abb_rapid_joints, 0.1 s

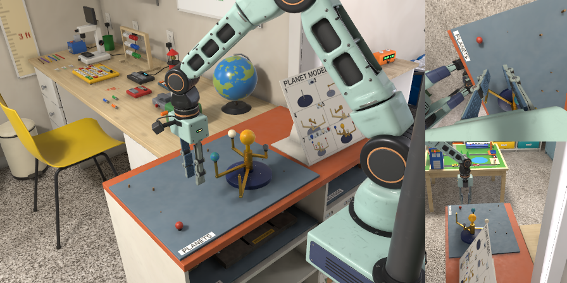R joints -10 31 13 102 -9 49 -63, 495 167 137, 0 -1 -100, 100 1 0, 37. Torso joints 321. Camera -286 645 747, 71 -50 -49, -60 -79 -7
MoveAbsJ [-10.1,31.4,12.7,101.5,-9.4,48.5,-63.1], vmax, fine, tool0;
g_MoveTo 36.7;
Set_torso [320.9];

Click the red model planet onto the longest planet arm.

MoveAbsJ [-13.9,33.0,14.0,102.9,-10.6,45.3,-61.2], vmax, fine, tool0;
